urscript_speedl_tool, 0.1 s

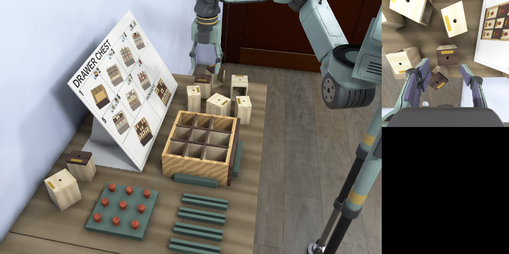R 49 610 1019, 0 100 0, -97 0 24, 65. Base. Camera 720, 0 65 76, 100 0 0

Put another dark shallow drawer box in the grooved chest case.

speedl(in_tool([0.034, 0.015, 0.013, 0.01, -0.01, -0.29]), a=5)
rq_move(117)
set_base([0.000, 0.000, 0.00])
